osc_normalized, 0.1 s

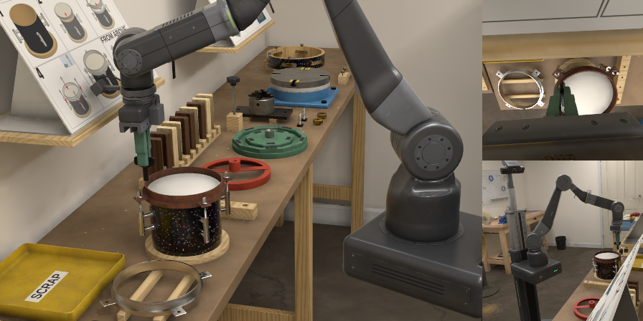R 520 312 1056, 0 -1 -100, 42 -91 0, 5. Base. Camera -594 1350 1618, 60 -72 -36, -78 -63 -3

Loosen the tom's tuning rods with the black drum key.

[0.011, 0.030, -0.022, 0.003, 0.001, -0.023, 1.00, 0.000, 0.000, 0.000]
